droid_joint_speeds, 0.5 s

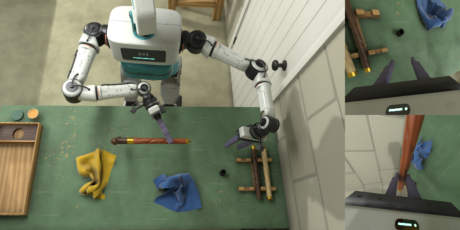R joints 93 11 -97 115 16 -70 10, 512 150 192, 80 52 -30, -34 -2 -94, 26. L joints 75 72 -61 73 -77 95 7, 489 456 98, 13 -37 -92, 4 -93 38, 60. Torso joints 290. Base. Camera 878 144 1413, -37 1 -93, -7 100 3

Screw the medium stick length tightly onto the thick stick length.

[0.00, 0.00, 0.00, 0.00, 0.00, 0.00, 0.00, 1.00, 0.05, 0.10, -0.09, 0.19, -0.62, -0.05, -0.02, 0.56, 0.000, 0.000, 0.000, 0.000]
